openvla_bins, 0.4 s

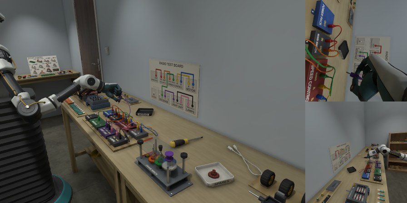R -187 -9 1220, 76 64 10, 18 -35 92, 1, tips 19 35 106, 19 56 108, 7 45 63, -10 43 56, -22 42 50. Base. Camera 533, -3 -95 -31

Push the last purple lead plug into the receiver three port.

71 155 132 132 122 128 0 128 135 123 130 122 123 128 128 128 128 128 128 128 128 128 128 128 128
